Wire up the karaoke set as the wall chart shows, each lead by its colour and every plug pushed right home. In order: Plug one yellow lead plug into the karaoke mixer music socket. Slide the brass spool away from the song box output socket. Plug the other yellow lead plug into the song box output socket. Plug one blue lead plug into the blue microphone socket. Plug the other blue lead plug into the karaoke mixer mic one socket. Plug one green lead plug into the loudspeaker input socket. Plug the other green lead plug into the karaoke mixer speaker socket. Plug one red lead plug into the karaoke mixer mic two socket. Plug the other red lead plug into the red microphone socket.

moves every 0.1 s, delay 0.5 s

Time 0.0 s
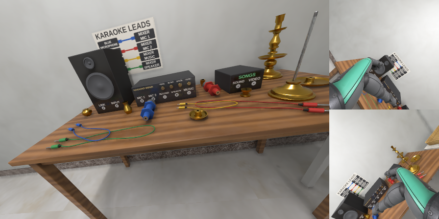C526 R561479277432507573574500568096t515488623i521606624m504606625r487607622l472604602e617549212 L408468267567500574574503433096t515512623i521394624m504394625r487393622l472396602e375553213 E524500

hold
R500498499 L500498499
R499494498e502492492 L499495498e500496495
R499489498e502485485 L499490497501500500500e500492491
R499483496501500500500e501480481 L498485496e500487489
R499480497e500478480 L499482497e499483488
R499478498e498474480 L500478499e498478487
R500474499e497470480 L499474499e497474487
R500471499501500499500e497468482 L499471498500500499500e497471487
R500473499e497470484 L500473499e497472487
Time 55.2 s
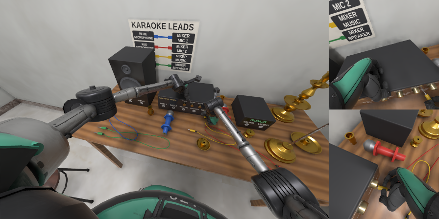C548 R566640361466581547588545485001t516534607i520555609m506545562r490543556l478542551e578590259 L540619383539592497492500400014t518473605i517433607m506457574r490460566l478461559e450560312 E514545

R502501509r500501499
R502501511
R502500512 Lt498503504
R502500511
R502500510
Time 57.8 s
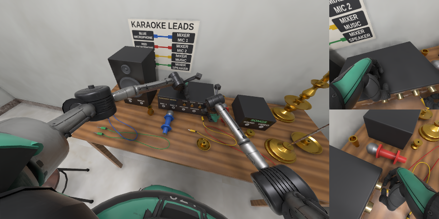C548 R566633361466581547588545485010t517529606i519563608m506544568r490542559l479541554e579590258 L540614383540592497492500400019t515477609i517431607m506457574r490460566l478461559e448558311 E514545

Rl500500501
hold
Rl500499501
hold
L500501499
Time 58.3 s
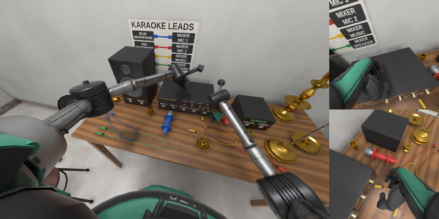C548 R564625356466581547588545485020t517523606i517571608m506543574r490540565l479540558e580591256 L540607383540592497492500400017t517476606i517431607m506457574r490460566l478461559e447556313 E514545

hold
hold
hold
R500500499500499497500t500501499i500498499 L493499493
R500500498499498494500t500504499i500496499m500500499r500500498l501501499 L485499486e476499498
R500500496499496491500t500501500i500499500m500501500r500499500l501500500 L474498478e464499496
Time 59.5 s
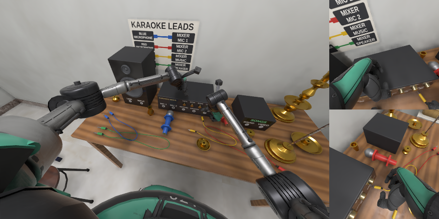C548 R565625355470584545591539488015t517526606i517568607m506543574r490540565l479539559e580590256 L534607378540592497492500400017t517475606i517431607m506457574r490460566l478461559e439557312 E514545

R499510500502496488500 L469498472
R499508500502496492500 L477498480
R500505500501497495500 L485499487
R500503500 L493499494
R500501500500500499500 L497500498
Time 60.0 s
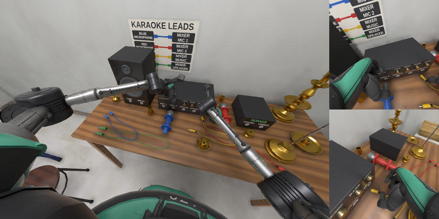C548 R565629354490589544599511499017t517525606i517569608m506544575r490540566l479539560e581590256 L513605359540592497493500400017t517475606i517431607m506457574r490460566l478461559e411555301 E514545

hold
hold
hold
R499507506
R498515512
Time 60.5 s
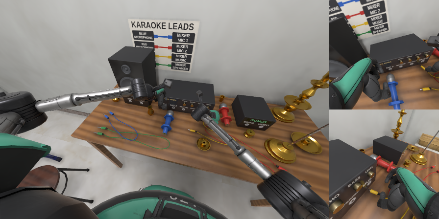C548 R565632354498589545600500504017t517525606i517569608m506544575r490540566l479539560e581590256 L504604351540592497492500400017t517475606i517431607m506457574r490460566l478461559e404554296 E514545

R498522516
R498524514
R499523508
R500518503 L500499499
R500510500
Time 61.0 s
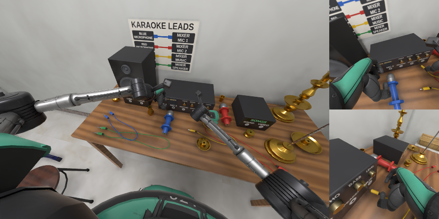C548 R565636356498589545600500504017t517525606i517569608m506544575r490540566l479539560e579590258 L504604351540592497492500400017t517475606i517431607m506457574r490460566l478461559e403554296 E514545

hold
hold
hold
R500501500
R500503500
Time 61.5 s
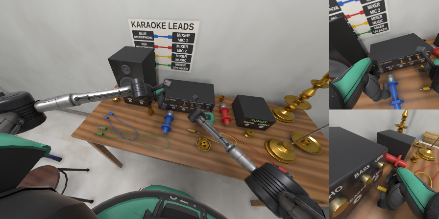C548 R564645360499589545600500504017t517525606i517569608m506544575r490540566l479539560e574590260 L504604351540592496492500400017t517475606i517431607m506457574r490460566l478461559e403553296 E514545

R500505500
R500506499
R500506499
R500505500
R500505500
R500499500
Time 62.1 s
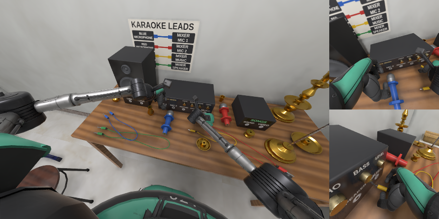C548 R564647360498589545600500504017t517525606i517569608m506544575r490540566l479539560e573590260 L504604351540592497492500400017t517475606i517431607m506457574r490460566l478461559e403553296 E514545

hold
hold
R501500500
hold
hold
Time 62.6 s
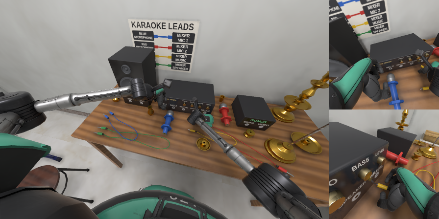C548 R564648360498589545600500504017t517525606i517569608m506544575r490540566l479539560e573590261 L504604351540592497492500400017t517475606i517431607m506457574r490460566l478461559e403553296 E514545

hold
R501501501t501504500i501496500
R502501501t501505500i501495500
Ri500495500
R501501500i500495500
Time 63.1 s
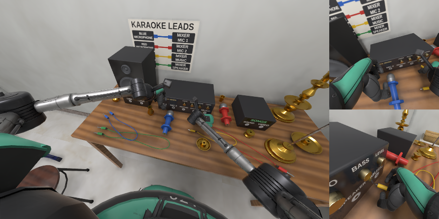C548 R564648360498589545600500504017t517525606i517569608m506544575r490540566l479539560e573590260 L504604351540592497492500400017t517475606i517431607m506457574r490460566l478461559e403553296 E514545

Ri501495500
Rt500502500i501495500
Rt499503500i500495500
Rt499504500i500495500
Rt499504500i500495500
Ri500497500
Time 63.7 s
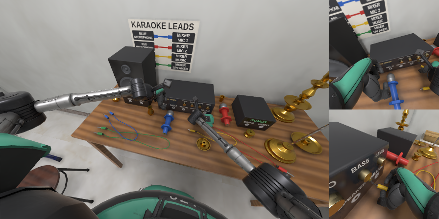C548 R565649360498589545600500504009t518530606i518563608m506543575r490540566l479539560e573590260 L504604351540592497492500400017t517475606i517431607m506457574r490460566l478461559e403553296 E514545

Rt500502499i501497498m500500499r500500499
Rt500506496i501494495m500500497r500500497l500500498
Rt501509495i502491494
Rt500507496i501493496m500500497r500500497l501500497
R500498500t500502499i500497499m500500497r500500497 L500500501t500498500i500502500
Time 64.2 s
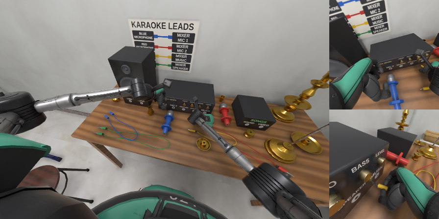C548 R565648361498589545600500504002t518533607i518556608m506543575r490540566l479539560e573590261 L504604351540592497492500400017t517475606i517431607m506457574r490460566l478461559e403553296 E514545

R500490500500501502500t500501499m500500497r500500497l501501497 L502500510500501499500i500502499l501499500
R501479499500502504500m500500497r500500497 L504499521500501498500i500501500
R500467496500504506500i501496498m500500497r500500497l500500498 L507499534500502496500t500498499i500502499
R499462492500506509500t500502499m500500497l500500498 L508500543499502495500t501495498i501506498m500500497r500500497l500500498
R498469485501508513500t500503498i501495497m500500497r500501497l500500498 L509500549499503494500t501500500i500501500m500499500r499500500l500501500
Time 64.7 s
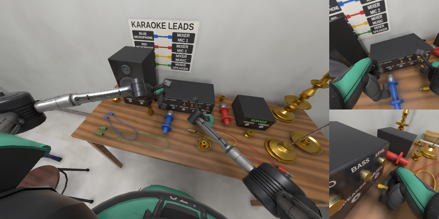C548 R565649360498589545600500504000t518534605i519556607m507544571r490540563l479539557e573590260 L504604351540592496492500400017t517475606i517431607m506457574r490460566l478461559e403553296 E514545

R496481477501509516500t500504498i501494497m500500497l500501498e512507483 L510500552500503493500t500502501i499498501m500500501r500500501l500500501e526500516
R495492472501509517500t500505497i501493496m500501498 L509502549500502494500
R495497472502509517500t501506497i502492496m500501498r499501499l500501499 L508505541500502495500i500499501
R496503477502509516500t501507496i502492495l500501499 L505511525500501496500
R498507484502508514500r499502499 L502513511
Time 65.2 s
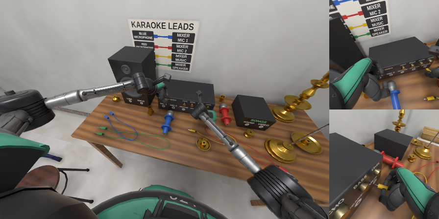C548 R564635358492588546599511497001t518534606i519556608m507544566r491540559l479539553e577591257 L507604366545589494489499401010t517471605i518436606m506457572r490460565l479461558e411555301 E514545

R499511494501506509500t501508497i501491496l500501499 L499510502501500499500
R501512501501504505500t500505498i500494498
R500509504t500504498i499495498 L499501500
R501504502500500501500
Rt501504498
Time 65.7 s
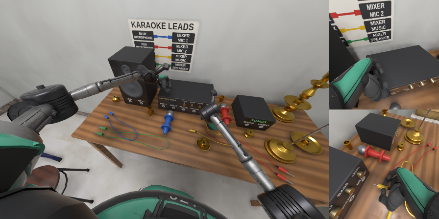C548 R562632347476583551592536484001t518534606i520556607m507545563r490541557l479541551e580596248 L511607385552585491485499401014t517474606i517433608m506457574r490459566l479461560e421556306 E514545

hold
hold
R501503507500501500500
R502507515499502500500
R504510521499502501500
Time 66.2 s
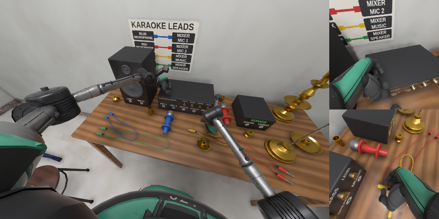C548 R562637346472580553587545479001t518534606i519556608m507545563r490543556l478542550e579597245 L511609386552585492485500401014t517474606i517433608m506457574r490459566l479461560e422557306 E514545

R505510523499502501500t501505498i501494497
R504506520499502500500t501506497i502493496
R503501514t501507497i502492496
R502499507t501508496i502491495
R501500503t501505497i500494497
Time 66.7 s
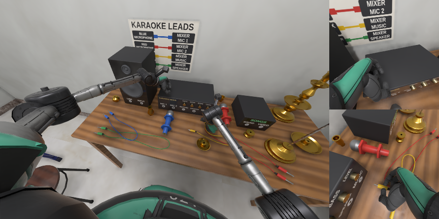C548 R562639350472580553586545477001t518534606i519556608m507545563r490543556l478542550e577596250 L511609386552585492485500401014t517474606i517433608m506457574r490459566l479461560e422557306 E514545

Rt501504498i500495498
hold
Ri500495497
Ri500495497
hold
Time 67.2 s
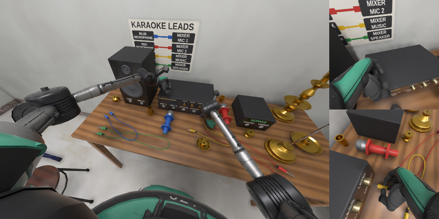C548 R564641357473581553586545475001t518534606i520555608m507545563r490543556l478542550e574593255 L511609386552585492485500401014t517474606i517433608m506457574r490459566l479461560e422557306 E514545

hold
R501499501499501500500
R502499503497503501500
R501499505496504501500
R501499505
